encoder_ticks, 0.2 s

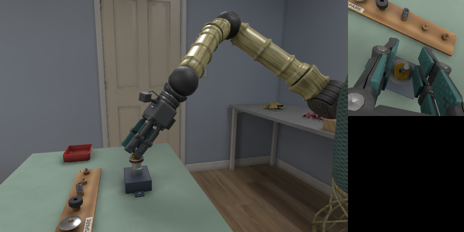R joints 135 29 38 106 78 37 75, 872 -133 113, 65 7 -76, 12 -99 1, 32. Torso joints 508. Camera 931 462 313, -28 -94 -19, -96 28 0
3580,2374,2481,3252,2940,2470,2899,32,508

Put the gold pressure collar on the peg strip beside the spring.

3580,2373,2481,3251,2941,2470,2899,18,508
